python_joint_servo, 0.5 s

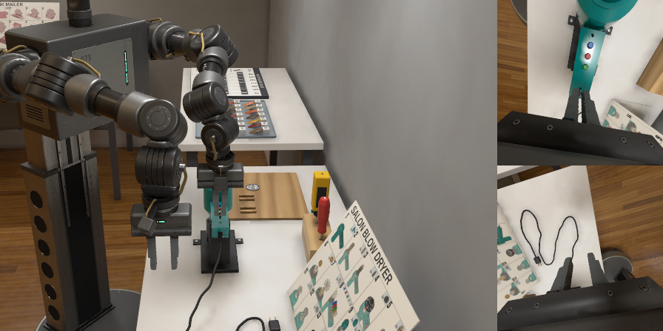R joints 106 21 -131 49 -72 34 -11, 669 -366 252, 0 0 -100, -78 -62 0, 29. L joints 101 -17 -121 56 -66 28 115, 575 -58 195, 0 0 -100, 78 62 0, 7. Torso joints 781. Base. Camera 1314 -1043 900, -50 75 -43, 82 56 2
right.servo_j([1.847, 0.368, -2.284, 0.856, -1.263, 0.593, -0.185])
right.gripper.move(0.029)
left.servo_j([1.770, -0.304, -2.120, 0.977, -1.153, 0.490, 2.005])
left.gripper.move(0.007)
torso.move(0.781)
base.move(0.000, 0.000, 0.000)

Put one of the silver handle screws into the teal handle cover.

right.servo_j([1.846, 0.366, -2.286, 0.851, -1.263, 0.595, -0.186])
left.servo_j([1.758, -0.306, -2.132, 0.975, -1.140, 0.485, 2.009])
left.gripper.move(0.000)
